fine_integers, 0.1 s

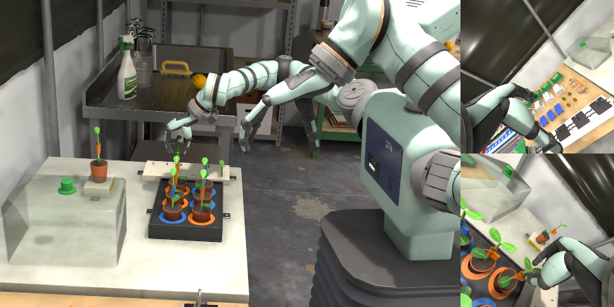R 525 -324 150, 0 0 -100, 98 -19 0, 8, tips 12 24 104, 13 54 105, 6 36 62. L 410 303 434, 0 0 -100, -100 0 0, 81, tips 13 10 103, 18 -89 104, 3 -90 105. Base. Camera 584 955 704, -14 -91 -40, -99 13 7
52510,-32389,14969,-24244,-19952,77,847,1241,2414,10421,1271,5430,10540,575,3611,6210,40951,30304,43351,22180,-22194,-29,8060,1272,1037,10330,1782,-8906,10425,347,-8955,10524,0,0,0

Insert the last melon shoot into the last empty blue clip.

52470,-32390,15491,-24245,-19952,79,866,1222,2431,10418,1269,5423,10543,572,3609,6219,40964,30289,43348,22179,-22193,-24,8060,1272,1037,10330,1782,-8906,10425,347,-8955,10524,1,15,1
